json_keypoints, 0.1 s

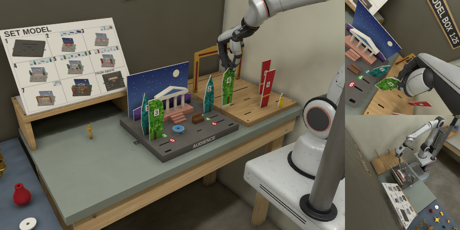R 519 -19 1039, 5 -22 -97, 99 12 3, 0, tips 21 54 176, 33 76 177, 8 74 178, -14 60 79, -31 59 72. Base. Camera -344 761 1436, 76 -44 -48, -50 -86 1
{"arm": {"points": [512.5, 7.4, 1156.3, 508.9, -20.6, 1039.2, 528.8, -18.2, 1039.8], "thumb": [21.4, 53.7, 176.3], "index": [33.5, 75.7, 177.4], "middle": [8.5, 74.2, 178.1], "ring": [-14.0, 60.3, 79.5], "little": [-31.0, 59.2, 72.1]}, "base": [0.0, 0.0, 0.000]}

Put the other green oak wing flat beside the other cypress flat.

{"arm": {"points": [505.9, 56.8, 1154.4, 502.3, 30.9, 1036.8, 522.1, 33.5, 1037.3], "thumb": [23.2, 68.1, 171.7], "index": [32.2, 69.8, 175.2], "middle": [7.9, 65.8, 174.1], "ring": [-14.2, 60.6, 79.1], "little": [-30.4, 59.2, 72.1]}, "base": [0.1, -0.1, 0.000]}
